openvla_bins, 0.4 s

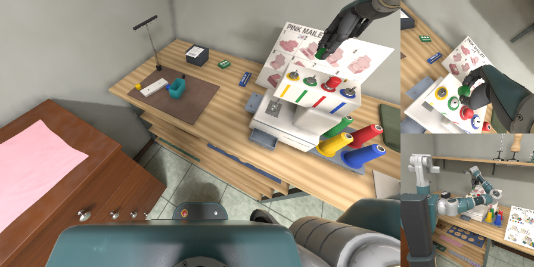R 364 -242 388, 1 51 86, 35 -81 47, 24, tips 16 25 125, 24 64 125, 6 64 126, -10 43 56, -22 42 51. Base. Head 0 59. Camera 543, 0 -52 -86

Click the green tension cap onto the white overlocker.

133 153 136 128 128 128 24 127 125 129 128 130 129 128 129 128 128 128 128 128 128 128 128 128 128 128 128
